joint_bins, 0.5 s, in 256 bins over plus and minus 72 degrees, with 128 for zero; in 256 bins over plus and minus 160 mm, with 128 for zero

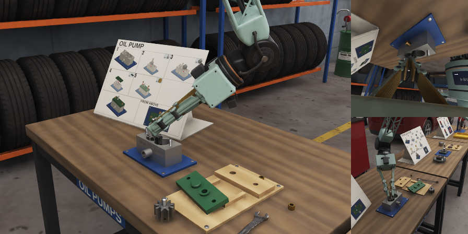R joints 7 58 91 32 75 20, 707 96 95, -51 57 -64, -74 -67 0, 11. Torso joints 163. Base. Camera 142 -657 467, 60 72 -34, 77 -64 -1

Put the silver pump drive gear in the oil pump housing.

128 129 128 128 127 128 0 128 128 128 128
